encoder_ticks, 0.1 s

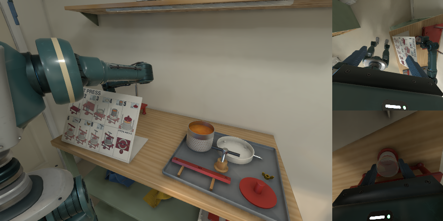R joints 53 74 -73 96 -103 73 -92, 406 -434 53, -1 -1 -100, 91 41 -1, 59. L joints 150 -15 -131 45 -14 105 -134, 411 -66 554, 0 0 -100, 0 -100 0, 110. Torso joints 492. Base. Camera -480 -194 522, 71 -53 -45, -59 -81 2
2646,2889,1218,3137,882,2874,1001,59,3755,1882,563,2555,1886,3238,524,110,492,0,0,2048

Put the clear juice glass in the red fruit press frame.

2643,2884,1216,3132,880,2872,1000,74,3755,1882,563,2555,1886,3238,524,110,492,0,0,2048
